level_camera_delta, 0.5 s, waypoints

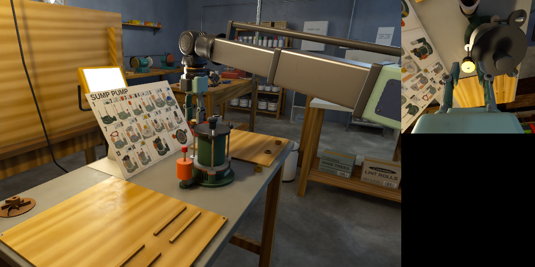R -17 222 813, 0 100 0, 73 0 -69, 36. Base. Camera 406, 1 32 95, 100 -2 0

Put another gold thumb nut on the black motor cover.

R527455500500486500500 B500500500
